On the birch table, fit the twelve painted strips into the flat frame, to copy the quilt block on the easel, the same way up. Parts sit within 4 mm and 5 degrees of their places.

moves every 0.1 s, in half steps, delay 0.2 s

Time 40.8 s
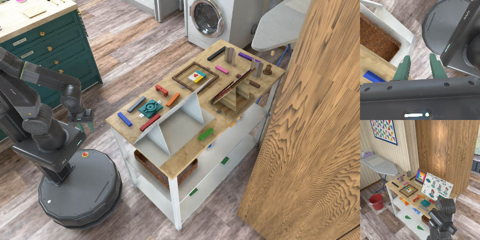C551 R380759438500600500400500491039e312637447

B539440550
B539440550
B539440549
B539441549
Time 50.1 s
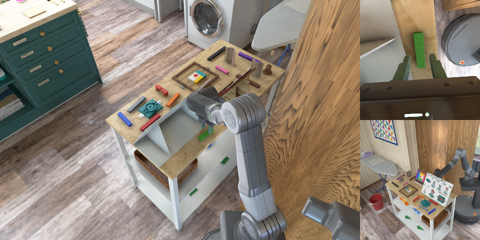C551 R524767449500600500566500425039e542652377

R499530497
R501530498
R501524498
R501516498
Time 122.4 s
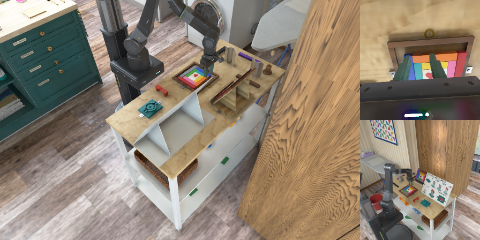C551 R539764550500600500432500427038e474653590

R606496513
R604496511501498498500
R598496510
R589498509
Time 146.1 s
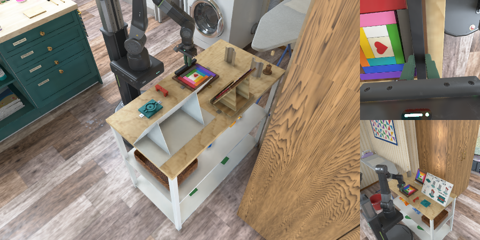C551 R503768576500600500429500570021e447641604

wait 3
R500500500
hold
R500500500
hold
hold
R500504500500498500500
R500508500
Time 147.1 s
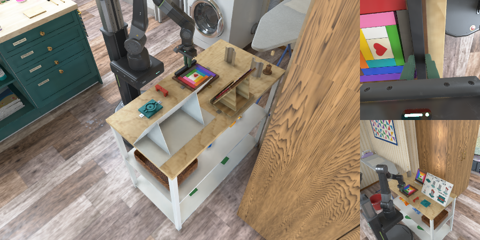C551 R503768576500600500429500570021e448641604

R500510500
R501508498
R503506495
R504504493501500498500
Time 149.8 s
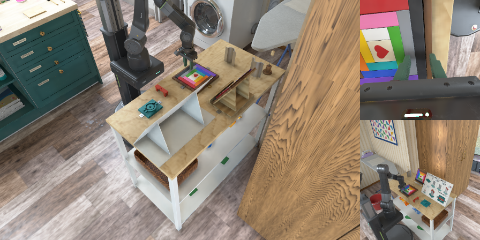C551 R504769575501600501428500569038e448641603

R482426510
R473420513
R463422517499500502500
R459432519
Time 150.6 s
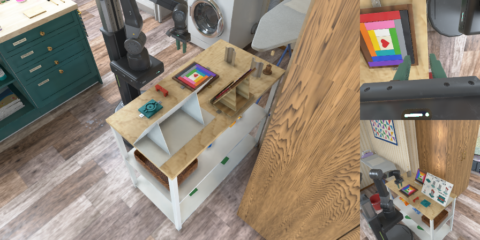C551 R492740580500600500428501569038e415637610

R483484508
R491492504
hold
hold
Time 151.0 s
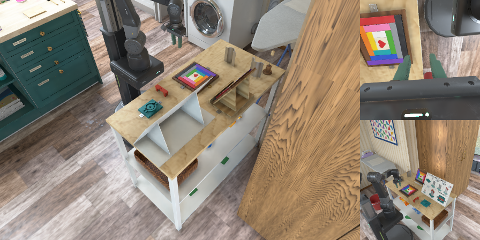C551 R487735583500600500428500569038e408638611

hold
hold
hold
hold
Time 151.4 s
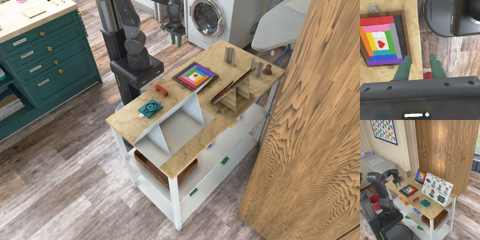C551 R487735583500600500428500569038e408638611

hold
hold
hold
hold
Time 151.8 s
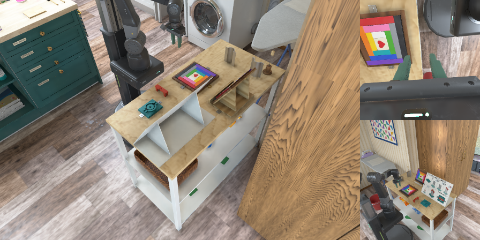C551 R487735583500600500428500569038e408638611

hold
hold
hold
hold
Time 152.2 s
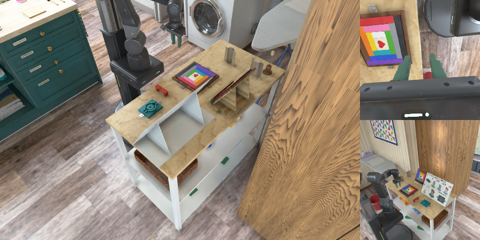C551 R487735583500600500428500569038e408638611

done
